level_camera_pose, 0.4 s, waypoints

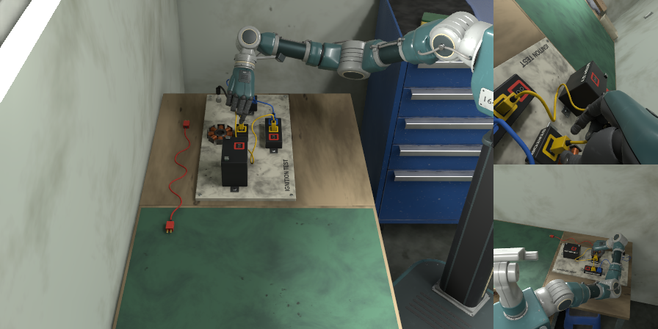R -23 1009 1416, -19 97 -13, 3 -12 -99, 13, tips 15 27 124, 15 66 126, 6 44 74, -10 40 66, -22 39 59. Base. Camera 1096, 0 65 76, 100 1 0
R494752604481597487503488401013t500500500i500500500m500500500r500500500l500500500 B500500500

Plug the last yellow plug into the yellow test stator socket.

R494752604480597487503488401007t500504500i500494500 B500501500
